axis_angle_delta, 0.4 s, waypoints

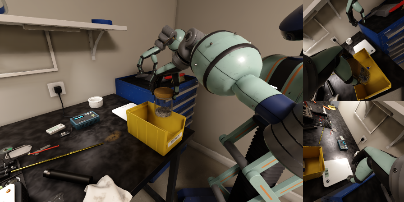R 599 -274 1114, 0 0 -100, 100 0 0, 42, tips 15 19 124, 21 75 125, 4 75 125, -12 76 121. L 533 -23 1086, 1 -1 -100, -71 70 -1, 66, tips 15 -7 124, 21 -86 125, 4 -90 125, -13 -86 122. Camera 618 484 1286, -5 -91 -42, -100 5 3

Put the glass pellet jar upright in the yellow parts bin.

right position: 0.0 0.0 0.0; gripper: 4.2; thumb: 0.0 0.0 0.0; index: 0.0 0.0 0.0; middle: 0.0 0.0 0.0; ring: 0.0 0.0 0.0
left position: 0.1 -0.4 -7.8; rotation: 0.71 0.15 -0.69 0.7; gripper: 5.1; thumb: -0.1 -2.1 -0.2; index: -0.1 0.9 -0.1; middle: 0.0 0.8 -0.1; ring: 0.1 0.5 0.0
